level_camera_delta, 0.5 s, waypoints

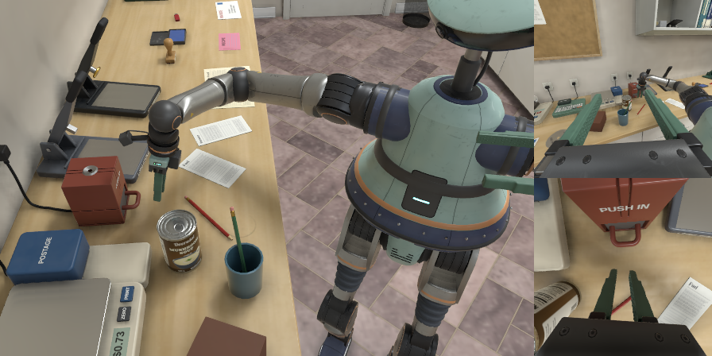R -263 783 761, -21 98 -3, 7 5 100, 22. L 315 417 472, -97 7 23, 22 -5 97, 80. Camera 847, 0 69 72, 100 0 0

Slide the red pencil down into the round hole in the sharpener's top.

R577491482482548454500 L500500500
